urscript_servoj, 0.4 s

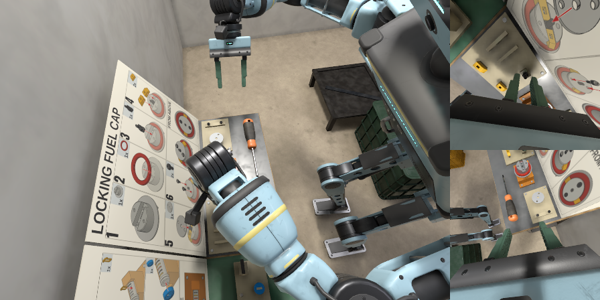R joints 120 62 -71 105 -66 78 -41, 515 -235 126, 6 57 -82, 100 -10 0, 58. L joints 120 20 -79 79 -95 98 99, 587 91 37, -1 0 -100, 64 -77 0, 22. Torso joints 290. Base. Camera 558 311 649, 0 -53 -85, -99 11 -7
servoj([2.0911, 1.0818, -1.2455, 1.8292, -1.1436, 1.3647, -0.7179]) # right
rq_move(122) # right
servoj([2.0951, 0.3453, -1.3840, 1.3873, -1.6638, 1.7172, 1.7253]) # left
rq_move(204) # left
set_torso([0.290])
set_base([0.000, 0.000, 0.0000])

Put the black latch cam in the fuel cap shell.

servoj([2.0913, 1.0814, -1.2456, 1.8284, -1.1429, 1.3654, -0.7179]) # right
servoj([2.0915, 0.3462, -1.3859, 1.3885, -1.6668, 1.7130, 1.7247]) # left
rq_move(255) # left
